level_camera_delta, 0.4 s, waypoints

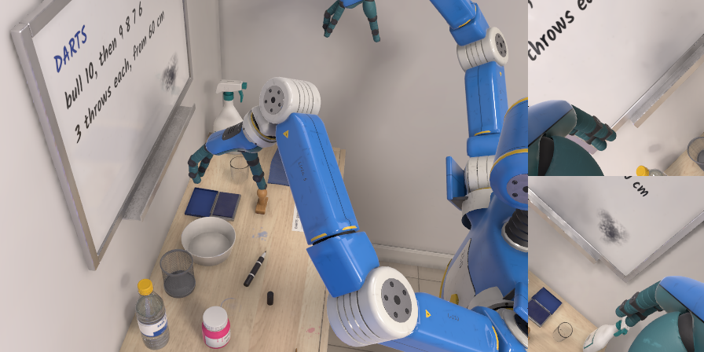R 220 601 1171, 0 100 1, -97 0 22, 96, tips 15 -12 123, 21 106 124, 4 106 125. L -51 653 713, 0 100 1, 97 0 -22, 96, tips 15 12 123, 21 -106 124, 4 -106 125. Base. Camera 1149, 1 67 74, 100 -2 0

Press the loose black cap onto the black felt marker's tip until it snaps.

R503504511499500500500 L503499510499500500500 B500498500
